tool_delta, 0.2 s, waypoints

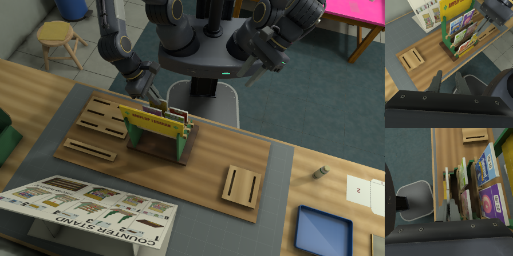R -82 716 491, 45 88 -14, -30 0 -95, 5. L 184 600 497, -48 83 -28, -50 0 86, 31. Base. Camera 874, 4 88 48, 100 -5 0

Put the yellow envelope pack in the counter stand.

R495500509500500501495 B500500500
